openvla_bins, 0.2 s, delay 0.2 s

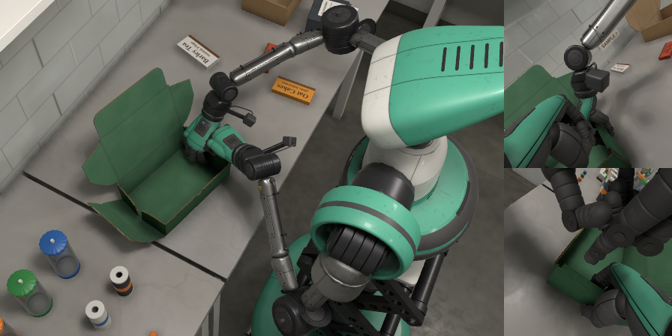R -121 -33 1533, 3 44 90, -65 69 -32, 5, tips 13 37 124, 20 56 125, 4 57 122, -12 58 121, -28 56 109. L -72 -49 1423, -26 25 93, 54 84 -7, 0, tips 23 -45 83, 17 -48 125, 6 -44 78, -10 -40 71, -23 -38 61. Base. Camera 1321, 6 -52 -85

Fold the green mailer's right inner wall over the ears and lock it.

128 128 128 128 128 128 0 129 128 127 128 128 128 128 128 128 128 127 128 128 128 128 125 133 145 130 124 128 0 128 128 128 128 128 128 128 128 128 128 128 128 128 128 128 128 128 128
